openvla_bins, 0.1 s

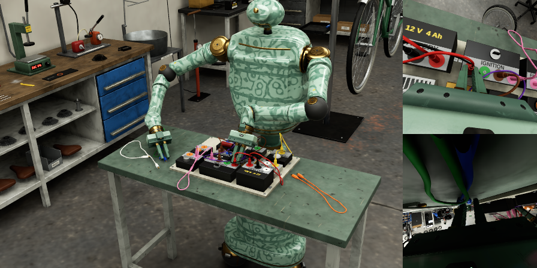R -168 105 2108, 32 82 -47, 93 -19 30, 17. L 146 112 1931, -30 95 -9, -85 -22 48, 11. Base. Camera 1877, -5 -90 -43

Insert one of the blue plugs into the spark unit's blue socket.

128 128 129 128 128 128 61 128 128 128 128 128 128 1 128 128 128
